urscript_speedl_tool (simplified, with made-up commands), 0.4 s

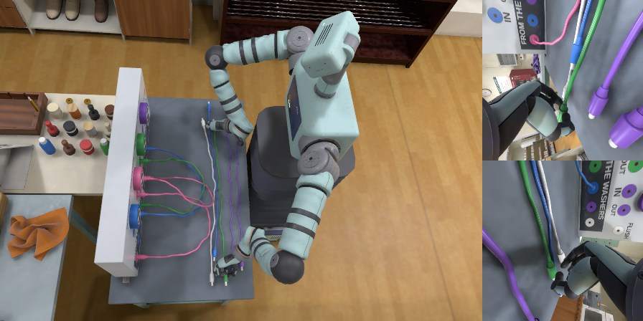R 53 1357 821, -6 75 66, -100 0 -9, 3, tips 15 28 90, 15 52 91, 6 37 62. L 110 1353 164, 6 75 -65, 100 0 9, 5, tips 14 -26 90, 15 -50 91, 6 -38 53. Base. Camera 1382, 11 90 43, 99 -12 0

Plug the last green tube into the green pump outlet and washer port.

right: speedl(in_tool([0.030, -0.001, 0.033, 0.00, 0.00, 0.00]), a=5)
right: rq_move(212)
right: set_thumb([-0.003, -0.014, 0.000])
right: set_index([-0.002, 0.020, 0.000])
right: set_middle([0.000, 0.000, 0.000])
left: speedl(in_tool([0.000, 0.000, 0.000, 0.00, 0.00, 0.00]), a=5)
left: rq_move(255)
left: set_thumb([0.000, 0.000, 0.000])
left: set_index([0.000, 0.000, 0.000])
left: set_middle([0.000, 0.000, 0.000])
set_base([0.000, 0.000, 0.000])
